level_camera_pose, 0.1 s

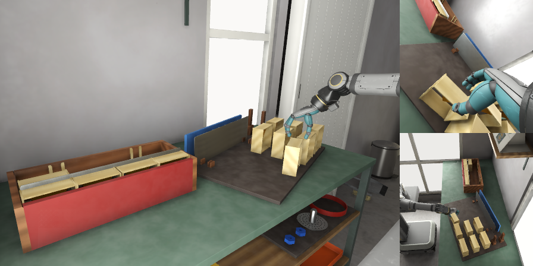R 356 278 898, -1 100 1, -89 -1 45, 44, tips 13 11 105, 20 67 105, 5 67 106. Base. Camera 428, 1 30 95, 100 -2 0
R589570475499600501411499545044t500500500i500500500m500500500 B500500500

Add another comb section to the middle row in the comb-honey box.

R588571475499600501411499545051t500495500i500506500m500505500
